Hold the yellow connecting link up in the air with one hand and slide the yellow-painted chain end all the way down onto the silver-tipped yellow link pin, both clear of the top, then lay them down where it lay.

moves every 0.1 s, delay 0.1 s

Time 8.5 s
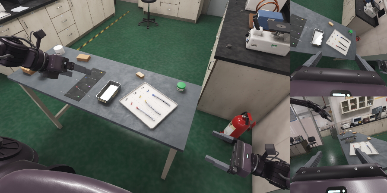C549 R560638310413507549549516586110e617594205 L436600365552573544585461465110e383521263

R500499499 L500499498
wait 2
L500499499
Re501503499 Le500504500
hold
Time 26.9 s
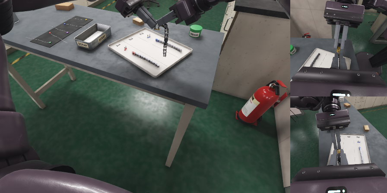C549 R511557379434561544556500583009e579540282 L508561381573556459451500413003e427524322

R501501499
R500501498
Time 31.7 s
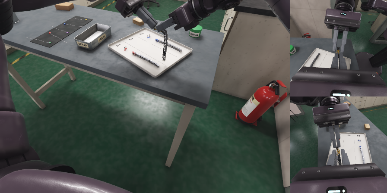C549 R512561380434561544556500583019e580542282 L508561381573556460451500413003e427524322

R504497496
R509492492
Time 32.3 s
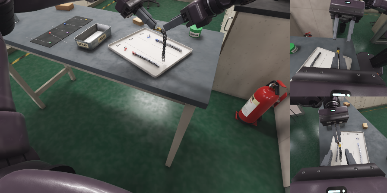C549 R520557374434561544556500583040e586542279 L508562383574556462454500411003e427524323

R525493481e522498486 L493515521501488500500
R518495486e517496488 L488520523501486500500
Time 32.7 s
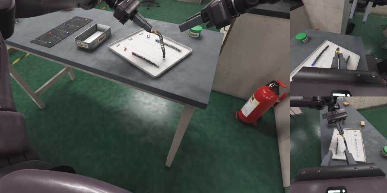C549 R530554367434561544556500583040e598542272 L502572395580556479475499403003e425527323

L483521522501485500500
L485519521501486500500
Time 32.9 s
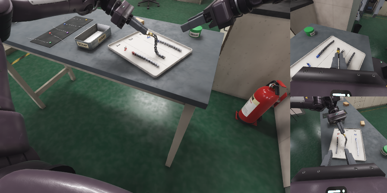C549 R530554367434561544556500583040e598542272 L499577400582556488486500401003e423528323

L488518518500487500500
L490518516500488500500
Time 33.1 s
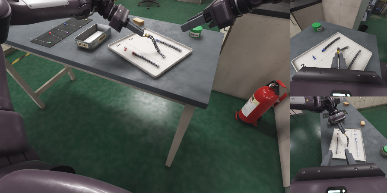C549 R530554367434561544556500583040e598541272 L496581405583556497496500400003e421530322

L492518513500489500500
L494517510500491500500
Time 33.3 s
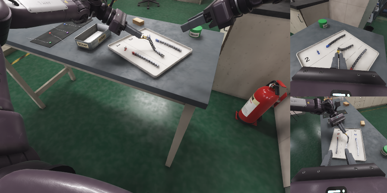C549 R530554367434561544556500583040e598542272 L494584407583556502503500400003e421530323

L496515508501492500500
L497514506501493501500
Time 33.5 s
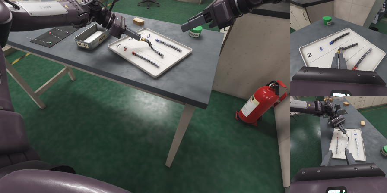C549 R530554367434561544556500583040e598542272 L493588410583556507509500400003e420531323

L498511504500494501500
L499509503500495500500
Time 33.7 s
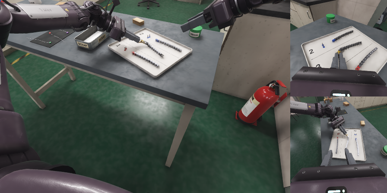C549 R530554367434561544556500583040e598542272 L492591411582556512514500401003e420532323

L499507502500496500500
L499504500
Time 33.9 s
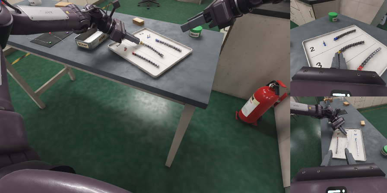C549 R530554367434561544556500583040e598542272 L492594412582556515518500402003e420533323

L500502499
hold
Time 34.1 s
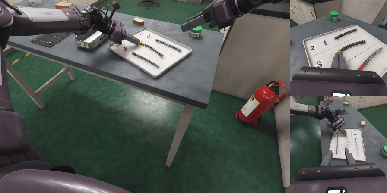C549 R530554367434561544556500583040e598542272 L492595413581556515519500402003e420533323

L501500499
hold
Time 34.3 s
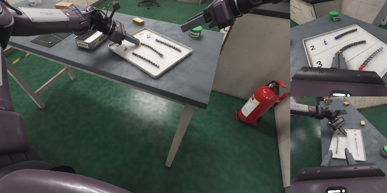C549 R530554367434561544556500583040e598542272 L492595413582556515519500402003e420533323

hold
hold
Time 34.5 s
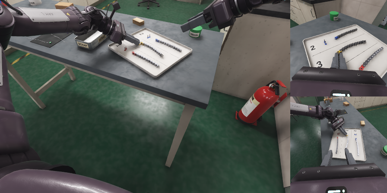C549 R530554367434561544556500583040e598542272 L492595413582556515519500402003e420533323

L500499498500500500510
hold
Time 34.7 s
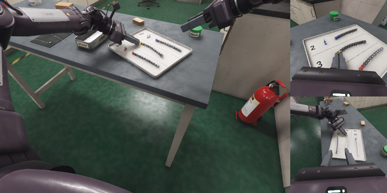C549 R530554367434561544556500583040e598542272 L492595413582556515519500402003e420533323

hold
hold
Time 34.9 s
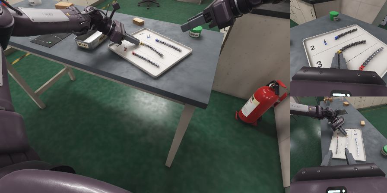C549 R530554367434561544556500583040e598542272 L492595413582556515519500402013e420533323

hold
hold
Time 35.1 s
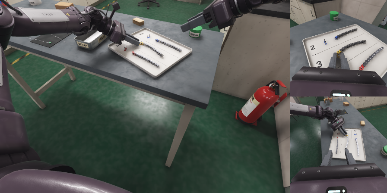C549 R530554367434561544556500583040e598542272 L492595413582556515519500402013e420533323

L499496498
L495491497
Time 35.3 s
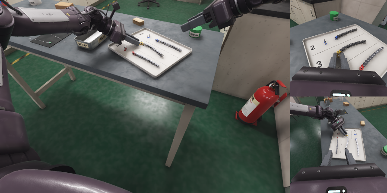C549 R530554367434561544556500583040e598542272 L492595413582556515519500402013e420533323

L489484496501500500528
L484479495
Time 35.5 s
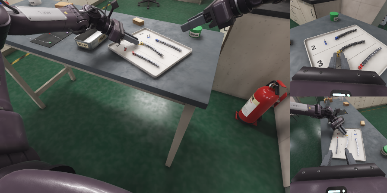C549 R530554367434561544556500583040e598542272 L490593412582556515519500402013e419532322

L478475494500500500500
L473471494
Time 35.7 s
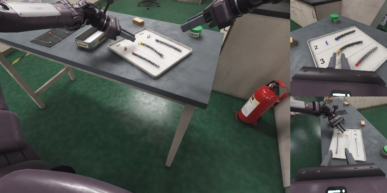C549 R530554367434561544556500583040e598542272 L484586411582556516519500402029e415529319

L474473493
L479480494
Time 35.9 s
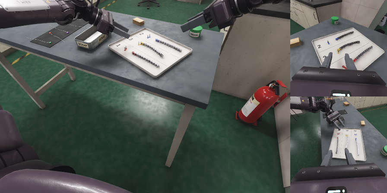C549 R530554367434561544556500583040e598542272 L479582411582556516519500402041e413528317

L487487496
L495494498
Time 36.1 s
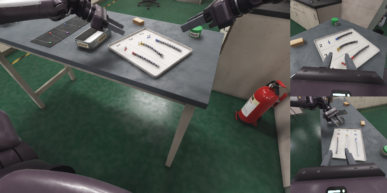C549 R530554367434561544556500583040e598542272 L475578410582556516519500402041e410526315

L500498498
hold
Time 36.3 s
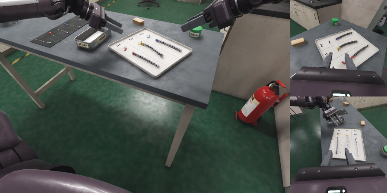C549 R530554367434561544556500583040e598542272 L475577410582556516519500402041e410525314

hold
hold
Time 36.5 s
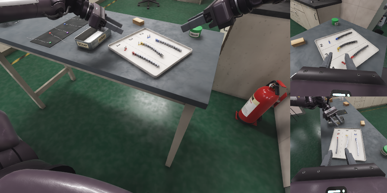C549 R530554367434561544556500583040e598542272 L475577410582556516519500402041e410525314

hold
hold
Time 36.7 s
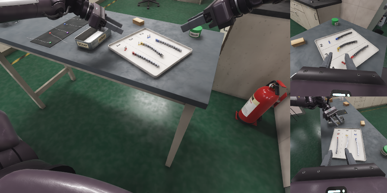C549 R530554367434561544556500583040e598542272 L475577410582556516519500402041e410525314

hold
hold
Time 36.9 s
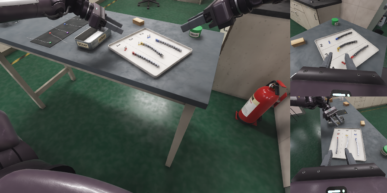C549 R530554367434561544556500583040e598542272 L475577410582556516519500402041e410525314

done
